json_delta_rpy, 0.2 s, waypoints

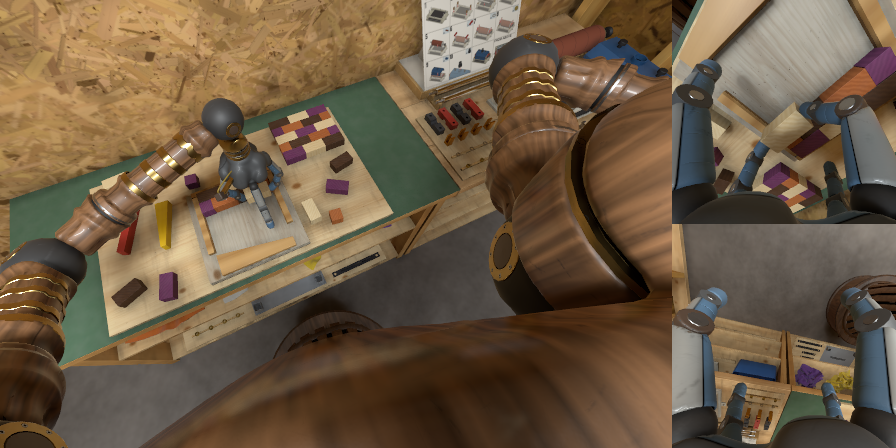R 70 -747 228, 0 0 -100, 46 89 0, 195, tips 0 -110 179, 109 0 179, 0 109 179, -109 0 179. L 592 25 97, 0 0 -100, -5 100 0, 66, tips 0 43 178, 116 0 177, 0 -43 178, -115 0 177. Base. Camera 92 -25 835, 39 -15 -91, -37 -93 0

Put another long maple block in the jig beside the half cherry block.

{"right": {"position": {"x": -0.6, "y": 0.1, "z": 0.1}, "thumb": {"thumb_x": 0.0, "thumb_y": 0.1, "thumb_z": 0.0}, "index": {"index_x": -0.1, "index_y": 0.0, "index_z": 0.0}, "ring": {"ring_x": 0.1, "ring_y": 0.0, "ring_z": 0.0}}, "left": {"position": {"x": -0.2, "y": -2.1, "z": -21.7}, "grip": 0.27, "thumb": {"thumb_x": 0.0, "thumb_y": -8.0, "thumb_z": -2.0}, "index": {"index_x": -0.1, "index_y": 0.0, "index_z": 0.1}, "middle": {"middle_x": -1.0, "middle_y": 10.0, "middle_z": -3.0}, "ring": {"ring_x": -0.1, "ring_y": 0.0, "ring_z": -0.1}}}
